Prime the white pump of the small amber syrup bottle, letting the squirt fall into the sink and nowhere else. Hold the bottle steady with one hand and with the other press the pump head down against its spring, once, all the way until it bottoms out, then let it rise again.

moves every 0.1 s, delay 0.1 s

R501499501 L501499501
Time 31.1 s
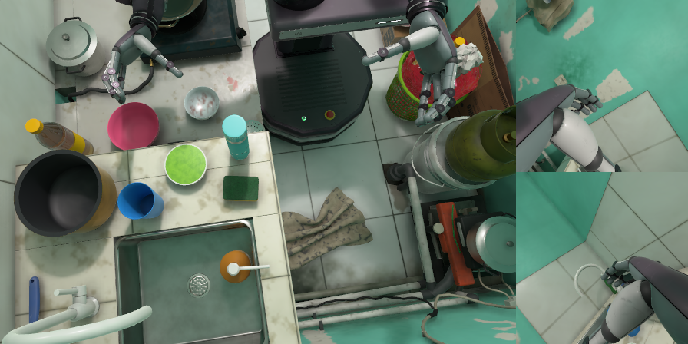C579 R437673333549503413417473452114t515476637i521609641m504609641r487610636l472611618e451597411 L553629308429499429430491571114t515524637i521391641m504391641r487390636l472389618e626578415

Lt508495502i500496499m500499500
Lt538472503i502482494m500491500r500495499l500499500
Lt566435490i503471487m500467495r498482496l497494496
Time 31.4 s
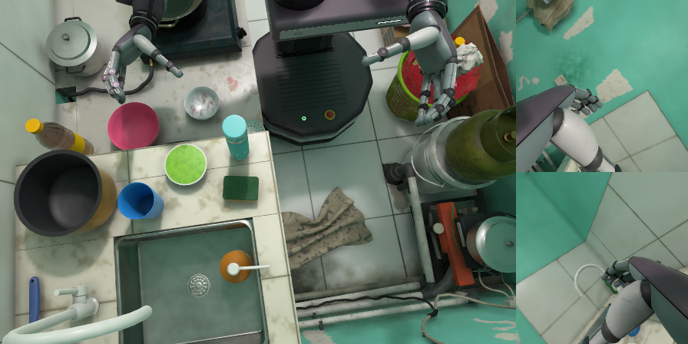C579 R437673333549503413417473452114t515476637i521609641m504609641r487610636l472611618e451597411 L553629308429499429430491570114t517524638i521390640m504391641r487390636l472389618e626578415

Lt561403466i505461475m500459490r497466489l494487491
Lt517393447i504474482m500454478r496463483l489479483
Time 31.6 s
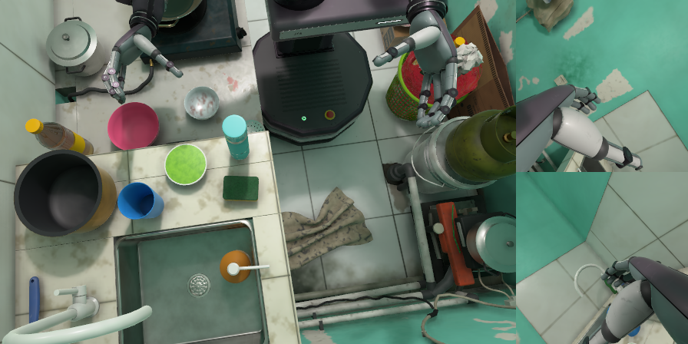C579 R437673333549503413417473452114t515476637i521609641m504609641r487610636l472611618e451597411 L552629308429499429430491570107t556497640i523373635m504377640r487383635l471389618e626578415

Lt482421456i502488490m500474484r497473484l489479481
Li501492492m500487489r498486489l494490490
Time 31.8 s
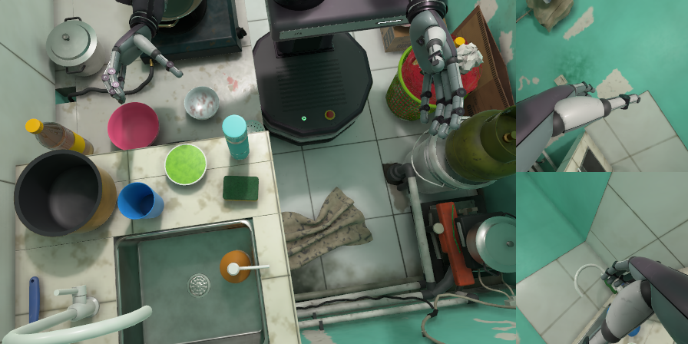C579 R437673333549503413417473452114t515476637i521609641m504609641r487610636l472611618e451597411 L552629308429499429430491570063t591425608i526349618m504345630r484356625l466378611e626578415

Lt484487494i501496496m500498498r498493493l498496496
Lt493503507i502506507m500528519r500512509l500501501
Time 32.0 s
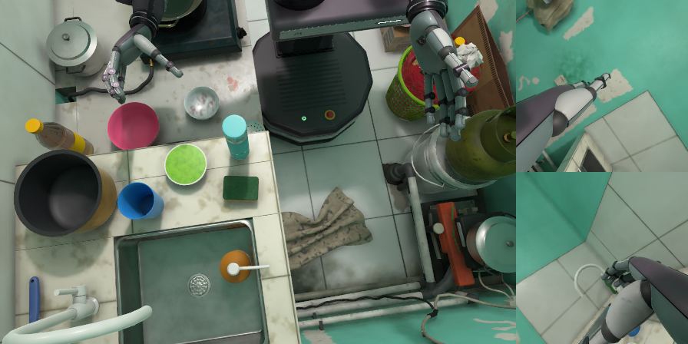C579 R437673333549503413417473452114t515476637i521609641m504609641r487610636l472611618e451597411 L553629308429499429430491570032t570387585i526346616m504333620r483344616l460369603e626578415

Lt490512515i502522519m501599520r504574525l502532516
Lt482520518i503528521m501631471r508623490l512585507
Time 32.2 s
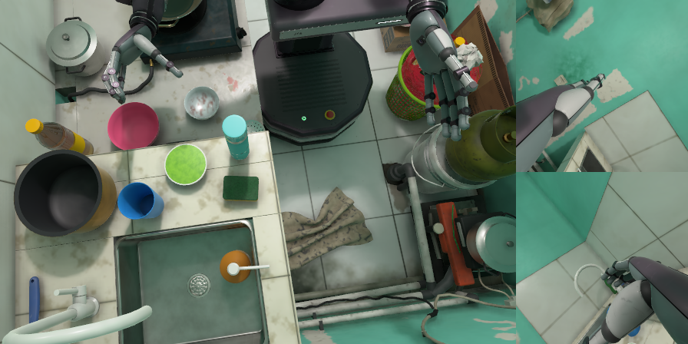C579 R437673333549503413417473452114t515476637i521609641m504609641r487610636l472611618e451597411 L552629308429499429430491570028t564385587i528345614m504339625r482344616l460369603e626578415

Lt476520512i501528517m501597427r508607437l517597464
Lt481513506m501536432r504551424l514563439
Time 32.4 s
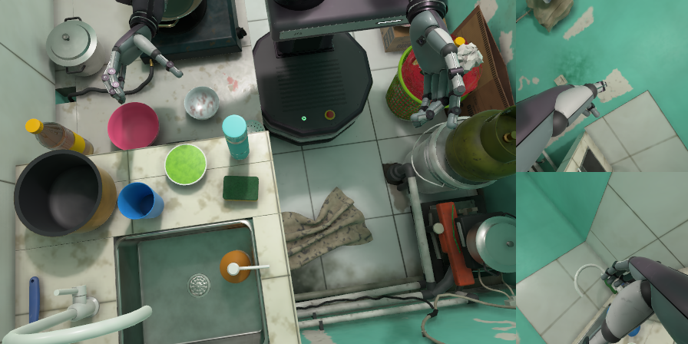C579 R437673333549503413417473452114t515476637i521609641m504609641r487610636l472611618e451597411 L552629308429499429430491571000t550400603i530368633m505456619r489447625l468433619e626578415

Lt488506502i500510505l507517453
Lt497503502i500504502m500499492l502499483
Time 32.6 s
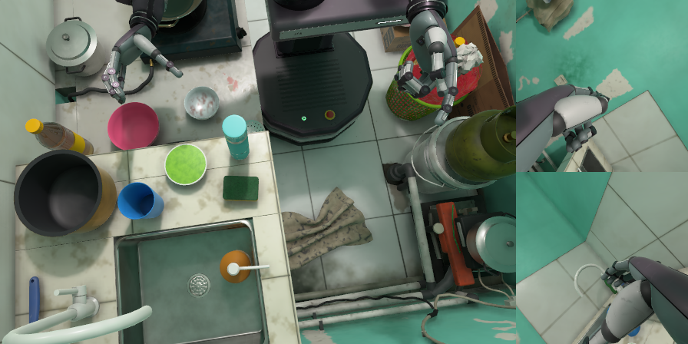C579 R437673333549503413417473452114t515476637i521609641m504609641r487610636l472611618e451597411 L552629308429500429430491571000t538407605i530378638m505470575r491473574l477472577e626578415

Lt499503501m500499497r500499497l501499494
R503500494501499501500 L500506499499502498500t500503500l500498495
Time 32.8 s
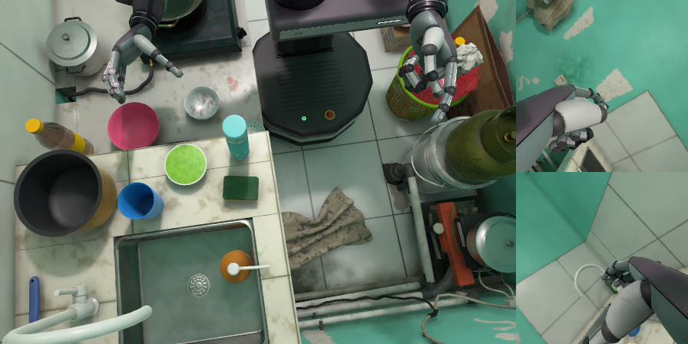C579 R437673333549503413417473452114t515476637i521609641m504609641r487610636l472611618e451597411 L552629308429499429430491570000t534409606i530382640m506469569r491471562l479472561e626578415

R506502484503497503500 L499515497498504494500
R510505470506495506500 L498528493497507488500
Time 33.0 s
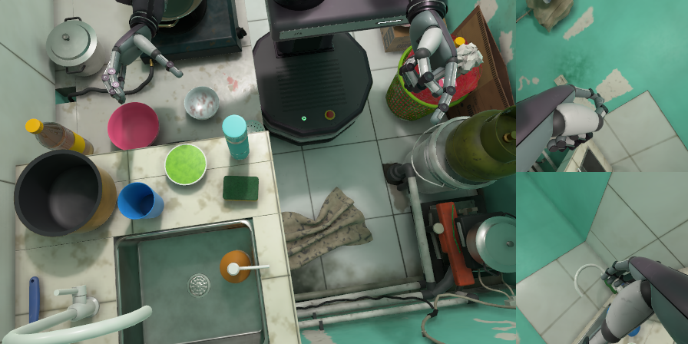C579 R437673333549503413417473452114t515476637i521609641m504609641r487610636l472611618e451597411 L552629308429500430430491571000t535411606i530382640m506468567r491471561l479471558e626578415

R514508458509493508500 L497538490496509484500
R517510450511491509500 L495545488495511481500
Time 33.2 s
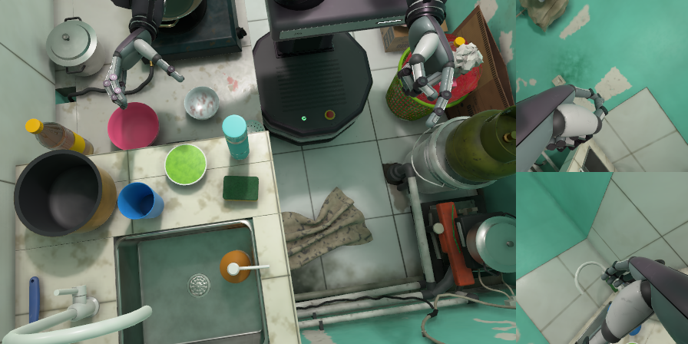C579 R438674329551507414419472449114t515476637i521609641m504609641r487610636l472611618e451597410 L552633307427502432432496573000t534412606i530382640m506468567r491471561l479470556e625579412

R518511446512491510500 L494548487494512479500
R518512446512491510500 L492549486494513479500
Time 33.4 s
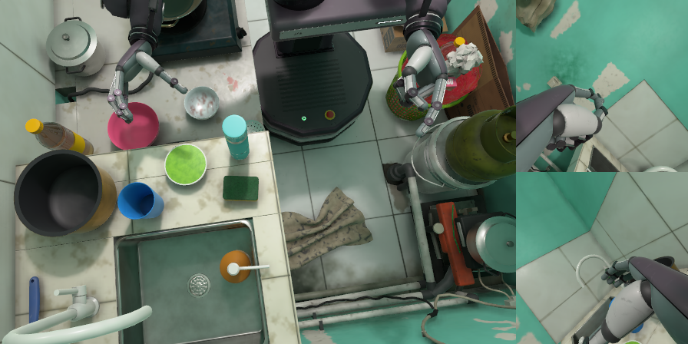C579 R441676321555514418422472444114t515476637i521609641m504609641r487610636l472611618e451597407 L551641305424508436436505577000t534412606i530382640m506468567r491471561l479470556e625580407

R517513446512491511500 L492548486494513479500
R517514446512491510500 L490548486494513479500
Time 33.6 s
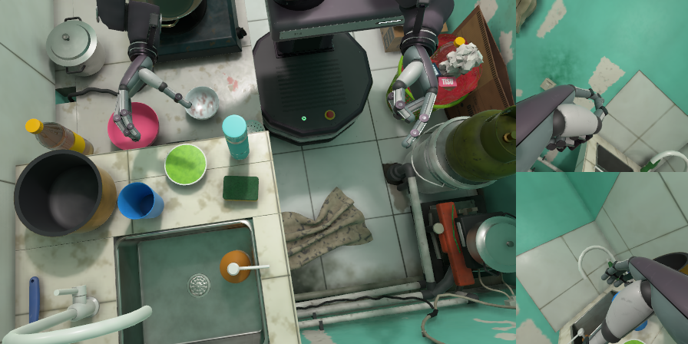C579 R444679312558522422427472438114t515476637i521609641m504609641r487610636l472611618e452597405 L549649303421516441443515581000t534412606i530382640m506468567r491471561l479470556e624582400

R517515446512491510500 L490548486494512479500
R517515446512491510500 L488547485494512479500
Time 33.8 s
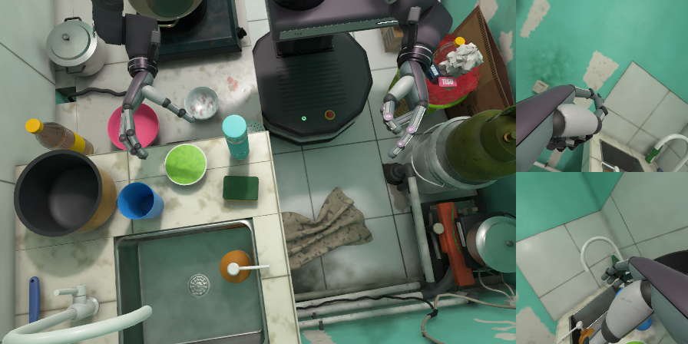C579 R446682303561531427432472432114t515476637i521609641m504609641r487610636l472611618e451598401 L547657301419524446451524584000t534412606i530382640m506468567r491471561l479470556e623585393

R516516446511491511500 L487547484495512479500
R515516446511491511500 L486546484495513478500
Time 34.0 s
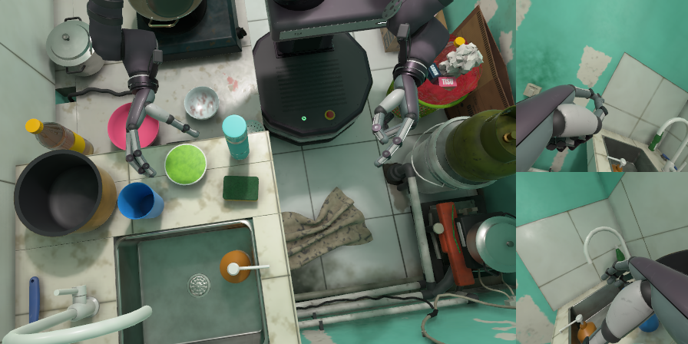C579 R449685295563539433438474426114t515476637i521609641m504609641r487610636l472611618e451600397 L545666298419531451461532586000t534412606i530382640m506468567r491471561l479470556e621589387

R515518446511491511500 L485545483495513478500
R515518446512491511500 L484544483494513479500
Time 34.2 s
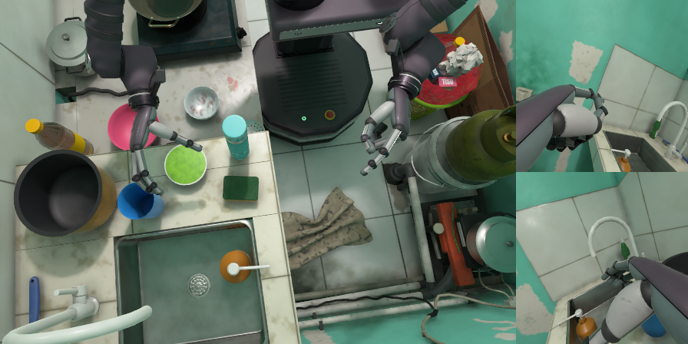C579 R451688286564546439444475421114t515476637i521609641m504609641r487610636l472611618e450602393 L543674296420540456471539588000t534412606i530382640m506468567r491471561l479470556e620592381

R515519447512491511500 L482544483494512479500
R514520447512491511500 L480544482494512479500
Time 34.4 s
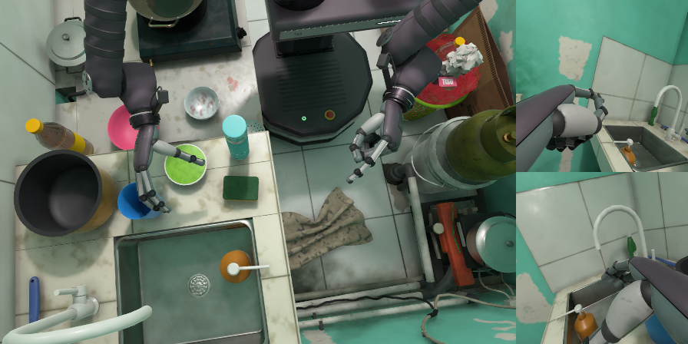C579 R454692278565554446449477417114t515476637i521609641m504609641r487610636l472611618e450605387 L540682293422548460483544588000t534412606i530382640m506468567r491471561l479470556e618596376

R513522447511491511500 L478543481494512478500
R513523447511491511500 L477542480494512478500
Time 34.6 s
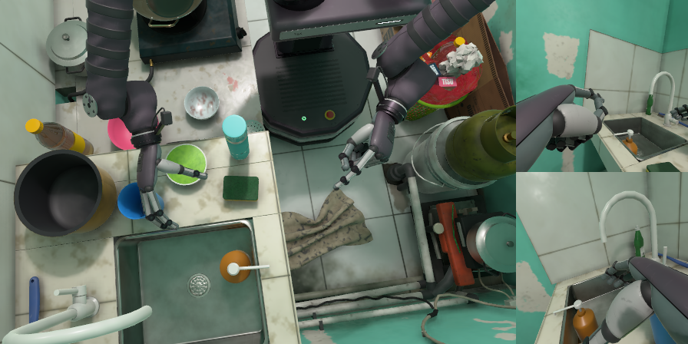C579 R456696269565561454456481413114t515476637i521609641m504609641r487610636l472611618e452608380 L537689290426556464494549587000t534412606i530382640m506468567r491471561l479470556e615599371

R513524447511491511500 L476541480494513478500
R513525448511492511500 L474539479494512479500
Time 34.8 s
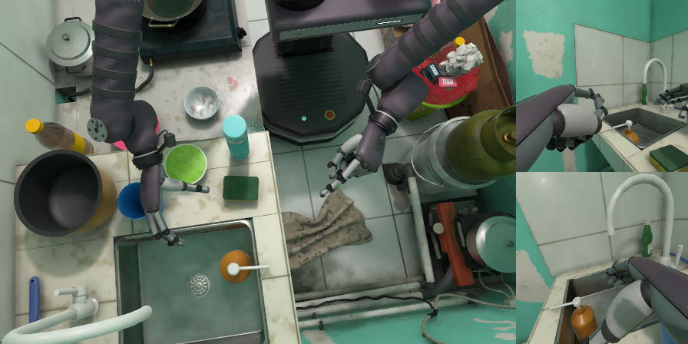C579 R458700261564567461462484409114t515476637i521609641m504609641r487610636l472611618e454612372 L533697287430564467507552585000t534412606i530382640m506468567r491471561l479470556e611603367

R513527448511492511500 L472538479494512479500
R512527451511492511500 L470537478494512479500
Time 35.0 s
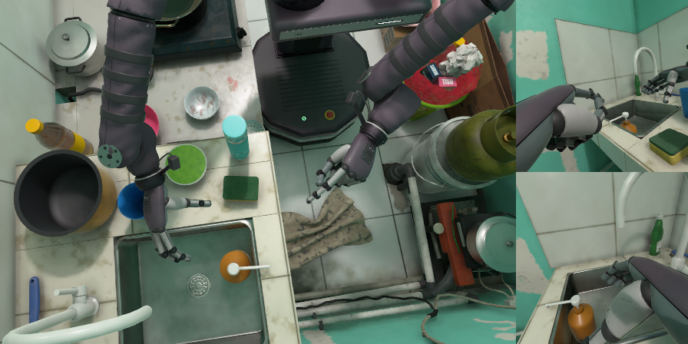C579 R460705253562573469467488406114t515476637i521609641m504609641r487610636l472611618e459617363 L530704284436571469519553583000t534412606i530382640m506468567r491471561l479470556e606607364

R511526455510492510500 L468535478494512478500
R509523462509493509500 L470531479495511480500
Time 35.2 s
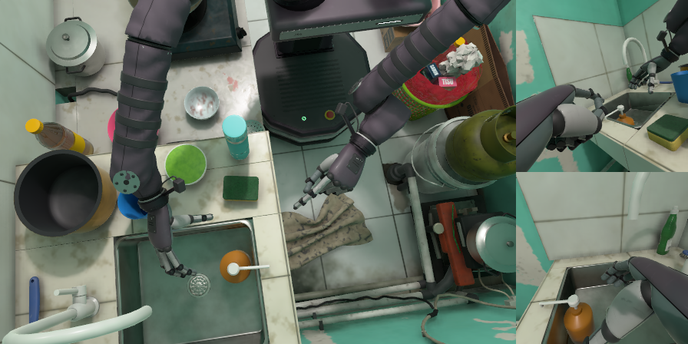C579 R461710245559578477473492404114t515476637i521609641m504609641r487610636l472611618e465624354 L525711280443577471531553579000t534412606i530382640m506468567r491471561l479470556e601611361

R507520470507494507500 L473525482495510483500
R505514480505496505500 L480517487496507488500
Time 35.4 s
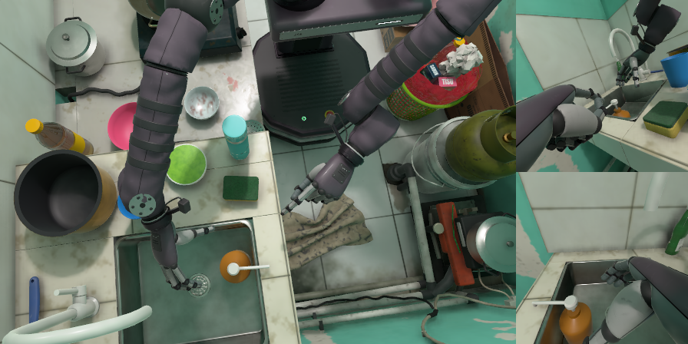C579 R462714238556582484477496403114t515476637i521609641m504609641r487610636l472611618e470632347 L520717276451582472542551575000t534412606i530382640m506468567r491471561l479470556e594615359

R504507490 L489509493498504493500
hold
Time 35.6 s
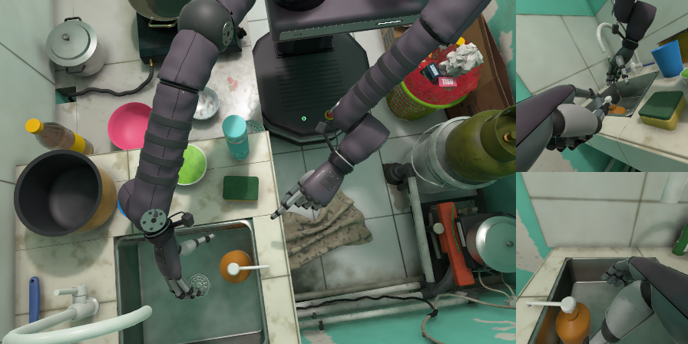C579 R463718234553584489480499402114t515476637i521609641m504609641r487610636l472611618e473639342 L516721274456586473550548572000t534412606i530382640m506468567r491471561l479470556e590618358

hold
hold
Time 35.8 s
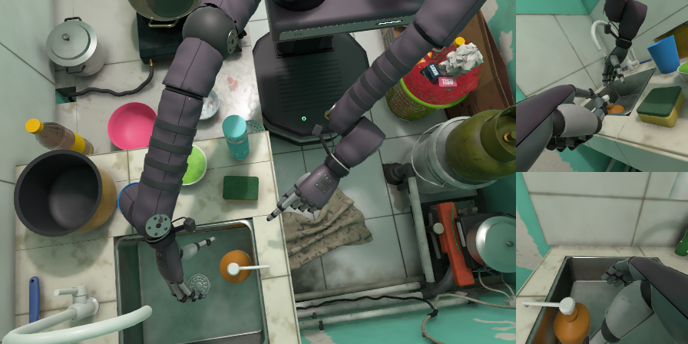C579 R463718233553584490481500402114t515476637i521609641m504609641r487610636l472611618e474641341 L515722273458587473552548571000t534412606i530382640m506468567r491471561l479470556e588619358

hold
hold
hold
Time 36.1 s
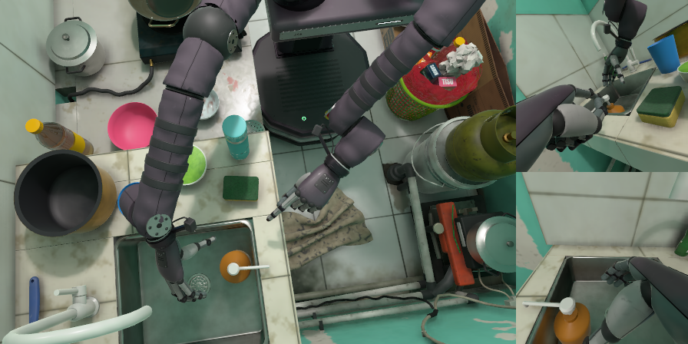C579 R463719233552585490481500402114t515476637i521609641m504609641r487610636l472611618e474642341 L515722273458587473552547571000t534412606i530382640m506468567r491471561l479470556e588619358

R501498503 L501498502
hold
hold
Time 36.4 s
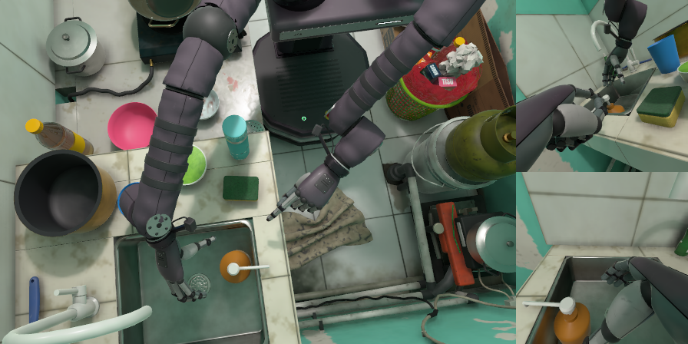C579 R463718233552585490481500402114t515476637i521609641m504609641r487610636l472611618e474641341 L515722273458587473552547571000t534412606i530382640m506468567r491471561l479470556e588619358

R501498502
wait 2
R509514500500500501500 L501498501
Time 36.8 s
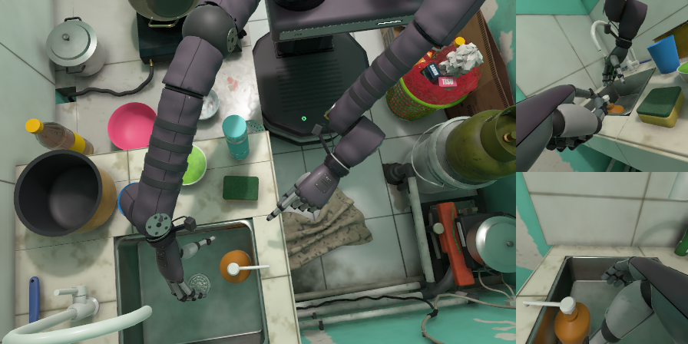C579 R463718233552585490481500402114t515476637i521609641m504609641r487610636l472611618e474641342 L515721273458587473552547571000t534412606i530382640m506468567r491471561l479470556e588619358

R517529499 L502497501500501499500
R524539498500499502500 L502496501
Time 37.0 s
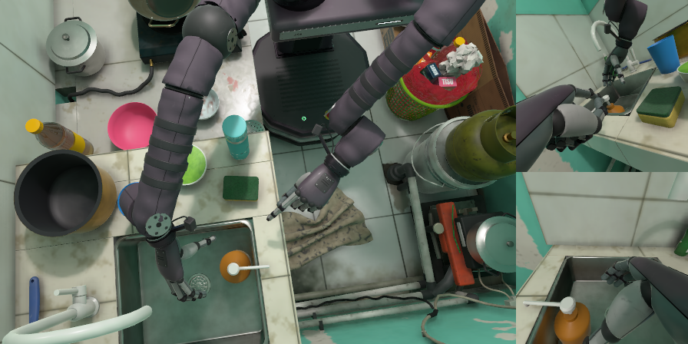C579 R464720233552585490481500402114t515476637i521609641m504609641r487610636l472611618e475642341 L515721273458587473552547571000t534412606i530382640m506468567r491471561l479470556e588619358

R523537497
R517524499 L501497502
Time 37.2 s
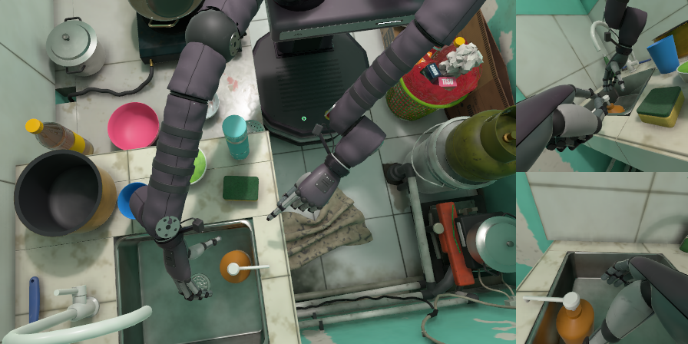C579 R468727233551585490481500402114t515476637i521609641m504609641r487610636l472611618e476645340 L516721273459587473553547570000t534412606i530382640m506468567r491471561l479470556e588619358

R509513500500500501500
hold
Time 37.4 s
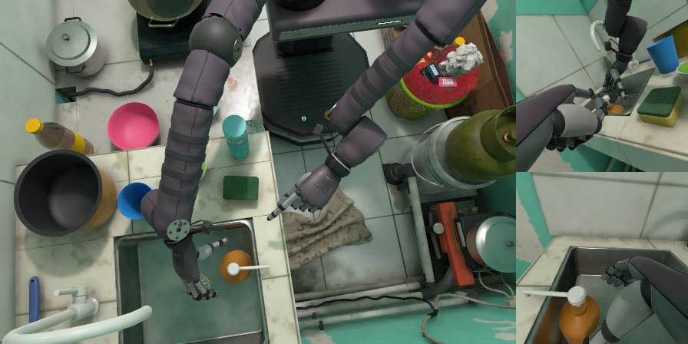C579 R470731232551585490482500402114t515476637i521609641m504609641r487610636l472611618e477646339 L516721273459587473553547570000t534412606i530382640m506468567r491471561l479470556e588618358

hold
hold
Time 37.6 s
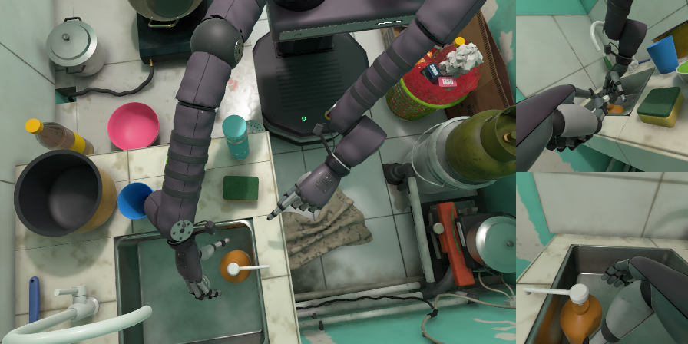C579 R471732232551586490481500402114t515476637i521609641m504609641r487610636l472611618e477647339 L516721273459587473553547570000t534412606i530382640m506468567r491471561l479470556e588618358

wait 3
R502498501
hold
hold
